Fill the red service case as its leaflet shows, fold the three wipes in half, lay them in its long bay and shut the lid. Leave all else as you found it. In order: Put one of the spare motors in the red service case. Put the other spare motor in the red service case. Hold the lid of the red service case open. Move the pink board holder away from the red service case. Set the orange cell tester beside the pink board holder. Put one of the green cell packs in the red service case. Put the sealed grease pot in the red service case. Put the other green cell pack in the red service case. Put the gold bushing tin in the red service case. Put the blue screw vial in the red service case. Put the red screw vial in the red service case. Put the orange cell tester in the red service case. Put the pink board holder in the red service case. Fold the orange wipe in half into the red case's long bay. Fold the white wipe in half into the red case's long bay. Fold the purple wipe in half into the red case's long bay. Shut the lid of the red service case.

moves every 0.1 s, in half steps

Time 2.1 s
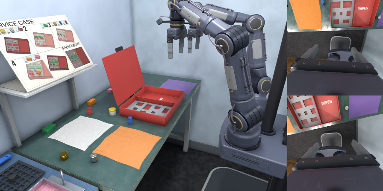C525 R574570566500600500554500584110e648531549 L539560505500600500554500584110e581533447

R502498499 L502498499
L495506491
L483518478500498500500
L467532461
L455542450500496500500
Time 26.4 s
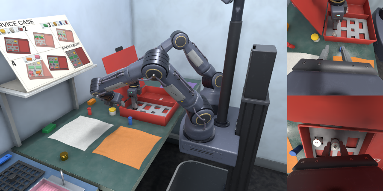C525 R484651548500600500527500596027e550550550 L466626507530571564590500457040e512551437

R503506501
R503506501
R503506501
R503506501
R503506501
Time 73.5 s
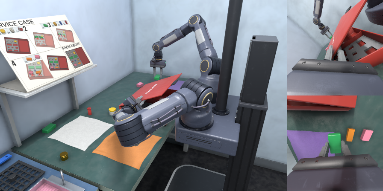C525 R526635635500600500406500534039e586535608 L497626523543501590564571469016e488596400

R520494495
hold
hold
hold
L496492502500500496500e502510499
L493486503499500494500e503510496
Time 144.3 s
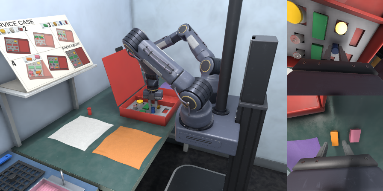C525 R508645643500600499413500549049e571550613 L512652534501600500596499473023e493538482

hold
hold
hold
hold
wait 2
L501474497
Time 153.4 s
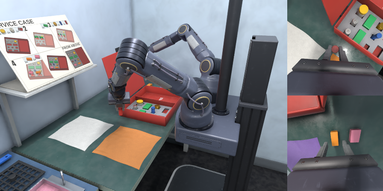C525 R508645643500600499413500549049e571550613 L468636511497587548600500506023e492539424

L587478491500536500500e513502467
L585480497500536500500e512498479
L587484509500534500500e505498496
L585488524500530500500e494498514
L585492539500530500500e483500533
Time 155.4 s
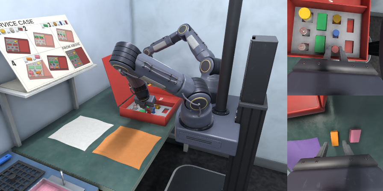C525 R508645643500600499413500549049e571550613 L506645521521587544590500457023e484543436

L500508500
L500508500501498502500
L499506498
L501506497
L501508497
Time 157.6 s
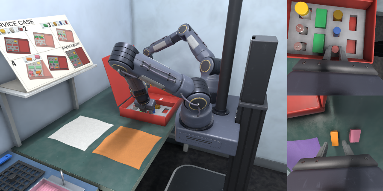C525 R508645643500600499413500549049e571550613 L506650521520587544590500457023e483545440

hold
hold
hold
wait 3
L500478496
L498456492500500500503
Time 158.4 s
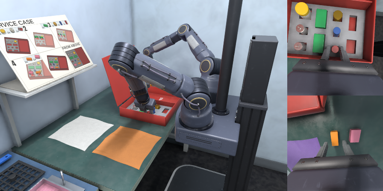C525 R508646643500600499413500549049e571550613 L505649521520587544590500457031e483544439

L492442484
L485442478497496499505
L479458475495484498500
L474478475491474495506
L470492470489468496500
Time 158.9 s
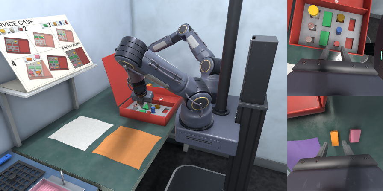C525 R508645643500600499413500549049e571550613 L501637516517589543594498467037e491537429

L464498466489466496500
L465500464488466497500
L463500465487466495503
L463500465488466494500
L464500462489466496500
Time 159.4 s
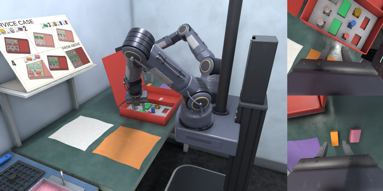C525 R508645643500600499413500549049e571550613 L491637507509593537600492498040e497531428

L464498462488466497500
L465498464488466497500
L465500464489466496500
L464500462489466496504
L465500464487466495500
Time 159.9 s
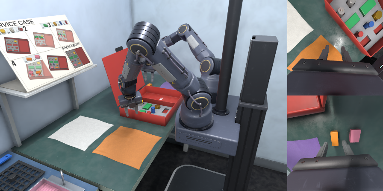C525 R508645643500600499413500549049e571550613 L481637497502596528595490530040e501527428

L465500464487466495505
L466500461488466497500e503498501
L466500461488468497500e501498497
R501504497 L466498461489466496500
R501512497 L465498464489466496500
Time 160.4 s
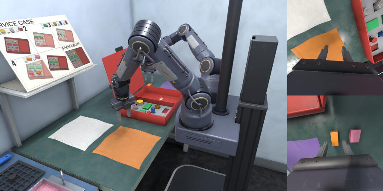C525 R508646643500600499413500549049e571550613 L472637488498598517581491559045e502526429

R501522497 L467500463488466497500
R501526497500500500497 L467500463487466495504
R501526497 L467498463488468494500
R500524496 L467498463489468496505
R500522496 L470500466490470498500
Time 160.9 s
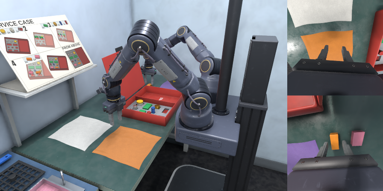C525 R508652643500600499413500549046e569553614 L462637478499600506558496581049e501526431

R503520496502500499500 L474500470490472498500
R502516499 L482500476492478497500
R501510497 L488498484495486498500
L493498490
L498498496498498501500
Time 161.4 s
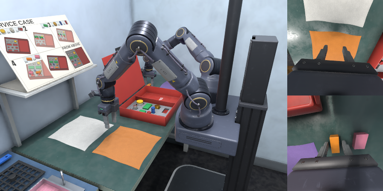C525 R508656642500600500413500549046e568555615 L457637473500600500544500590050e500526432

hold
hold
R502498499500500500497
R502498499500500500496
hold
hold
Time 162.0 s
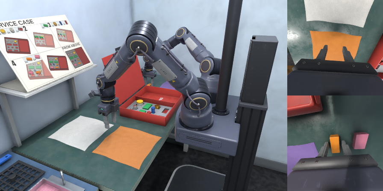C525 R508656642500600500413500549042e568555615 L457637473500600499543501590050e500526432

R499500498501500502497
hold
R502498499500500500497
hold
R502498499500500500497
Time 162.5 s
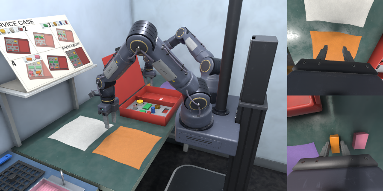C525 R508656642500600500413500549036e568555615 L457637473500600499544501590050e500526432

hold
R502498499500500500497
hold
R502498499500500500497
hold
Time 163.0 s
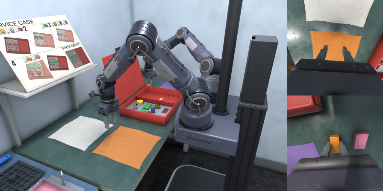C525 R508656642500600500413500549028e568555615 L457637473500600499544501590050e500526432

R501498497500500500497
hold
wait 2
R500472500
R502446499
R505422491
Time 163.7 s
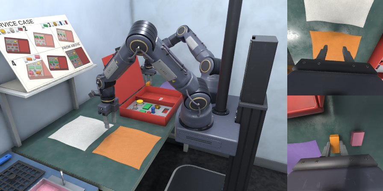C525 R508649642500600500413500549027e569552614 L457637473500600499544501590050e500526432

R510418480
R519432456
R530456432
R536474414
R539480406
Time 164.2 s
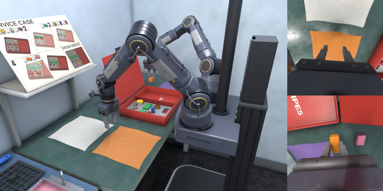C525 R514636627500600500413500549027e577537607 L457637473500600499544501590050e500526432

R542482402
R540484403
R531490403500498500500
R525494395
R520496395
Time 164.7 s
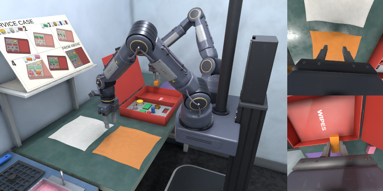C525 R523634600500600501412499548027e583525597 L457637473500600499544501590050e500526433

R518498394498498501500e499482479
R516500395498496501500e493486481
R515500397e488488479
R516500395499498498500
R516500395499496498500
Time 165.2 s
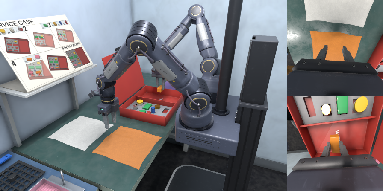C525 R527634573500600501411500546027e580520590 L457637473500600499544501590050e500526433

R516500395
R515498393498498501500
R515498397498498501500
R516502399
R516518413500498500500
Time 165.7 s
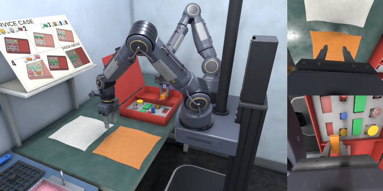C525 R530634546500600500410500544027e571518582 L457637473500600499544501590050e500526433

R510532433500498500500
R507542459
R505546482
R504544498
R503536501
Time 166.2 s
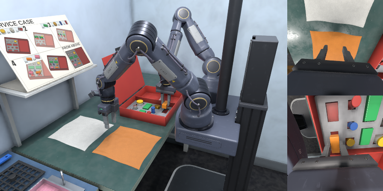C525 R531646538500600500410500543027e557523576 L457637473500600499544501590050e500526433

R503528501
R502520499
R501510502
R500502500
hold
hold
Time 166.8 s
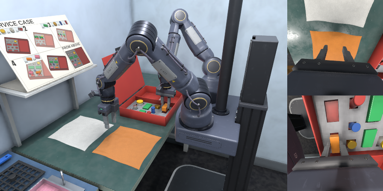C525 R531649538500600500410500543027e552525575 L457637473500600499544500590050e500526433

R503502501
R500506500
R500510500
R500508500
R502506499
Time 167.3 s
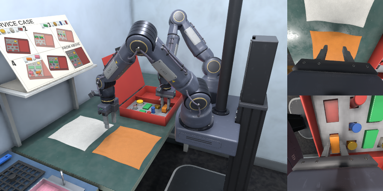C525 R531651538500600500410500543027e550526574 L457637473500600499544500590050e500526432

R502506499
R502506499
R502506499
R502498499
hold
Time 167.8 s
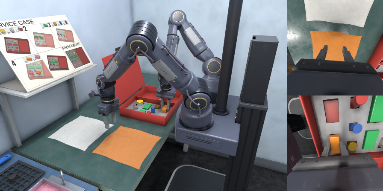C525 R531652538500600500410500543027e549526574 L457637473500600499544500590050e500526433

hold
R503500501
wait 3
R504498500
hold
hold
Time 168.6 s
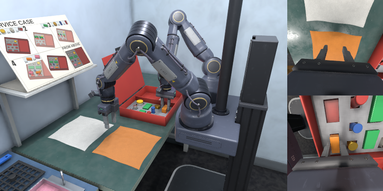C525 R531652538500600500410500543027e550526574 L457637473500600500544500590050e500526432

R502502499
R502504499
R503506501
R503506501
R503506501
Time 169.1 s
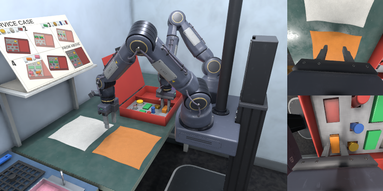C525 R531653538500600500410500543027e548527573 L457637473500600499544500590050e500526433

R502506499
R502506499
R502506499
R503506501
R503504501
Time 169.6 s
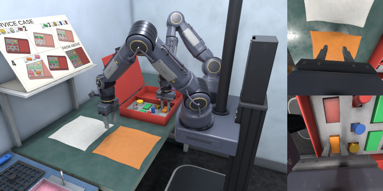C525 R531655538500600500410500543027e547528572 L457637473500600500544500590050e500526433

R503498501
hold
hold
R502500499
hold
hold
R502500499500500500509
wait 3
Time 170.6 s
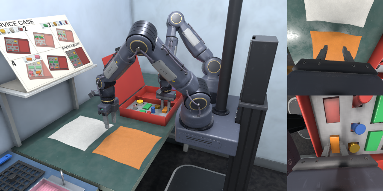C525 R531655538500600500410500543027e547528572 L457637473500600499544500590050e500526433

hold
hold
R501498502
hold
hold
hold
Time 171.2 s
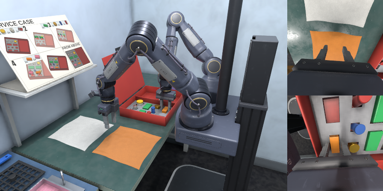C525 R531655538500600500410500543036e547528573 L457637473500600499544500590050e500526432

R503474501
R503448501
R503424505
R501418515500498500503
R498434541
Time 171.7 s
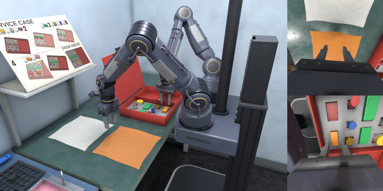C525 R531641539500600500410500543036e561521578 L457637473500600500544500590050e500526432

R495464567500500500505
R492484588
R491494600
R491498602
R490496605500500500503
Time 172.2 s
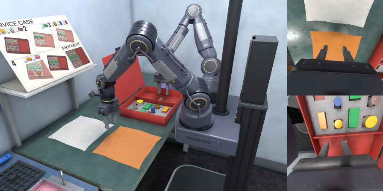C525 R529636562500600500410500543041e576519587 L457637473500600500544500590050e500526432

R491496605
R490498605
R491498600
R491498600503500501503
R490498605
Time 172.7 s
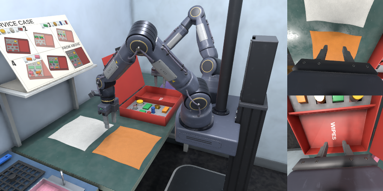C525 R526635589500600500410500543047e582522594 L457637473500600499544500590050e500526432

R491498605500500500500
R491496605
R489496601500500500503
R483498599
R475502592e486540536
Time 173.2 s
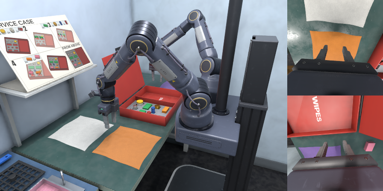C525 R522635617500600499410501543050e583529601 L457637473500600499544501590050e500526432

R459506584503504501500e472548538
R442512573503506501503
R427514569501506502500
R422516569500508500500
R423516566502508499500
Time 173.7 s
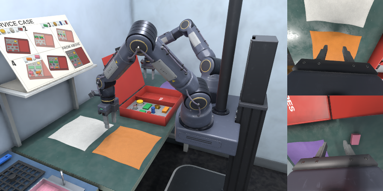C525 R507638637500600499412501547053e571544610 L457637473500600499544501590050e500526433

R426518562503508501500
R431528555501506502500
R446538544501506502500
R465546528
R482546513
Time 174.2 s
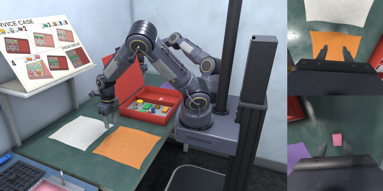C525 R491647650500600499415501552053e555564612 L457637473500600499544501590050e500526432

R493542503
R496536502
R498528501
R498520501
R500510500
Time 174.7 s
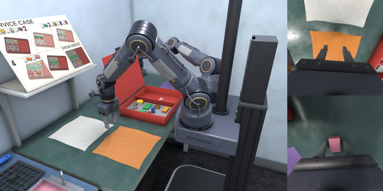C525 R489656651500600499415500552053e552571612 L457637473500600499544501590050e500526432

hold
hold
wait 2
R501498497500500500497
R501498497500500500496
hold
